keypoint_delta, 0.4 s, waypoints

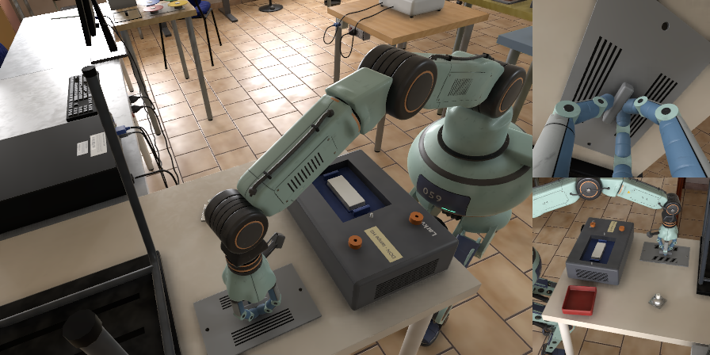R -78 643 362, 1 100 0, 38 0 -93, 7, tips 0 -18 146, 7 6 143, -4 6 146. Base. Camera 664, -6 65 76, 100 9 0

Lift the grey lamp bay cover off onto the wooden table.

R500500500503499493498499505t500506497i495497497m504494497
